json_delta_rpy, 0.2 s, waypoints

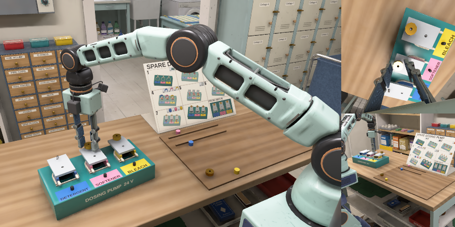R 586 378 120, 0 0 -100, -76 -65 0, 38. Base. Camera -208 512 635, 78 -43 -46, -47 -88 3

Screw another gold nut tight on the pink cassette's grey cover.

{"arm": {"rotation": {"roll": 0.2, "pitch": 0.5, "yaw": 28.0}}}
